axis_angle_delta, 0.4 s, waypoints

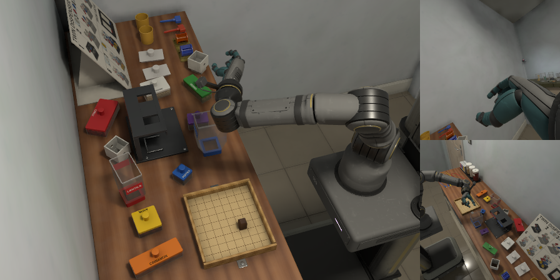R 401 -280 1164, 17 -92 -35, -86 -31 40, 22, tips 13 15 104, 13 64 105, 5 37 62. Base. Camera 696 618 1962, -18 -62 -77, -96 28 -1

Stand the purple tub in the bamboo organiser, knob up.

position: 1.4 -1.1 -1.5; rotation: 0.43 0.36 0.83 28.4; gripper: 2.3; thumb: 0.0 -0.1 0.0; index: 0.0 0.1 0.0; middle: 0.0 0.0 0.0
base: 0.0 0.0 0.0
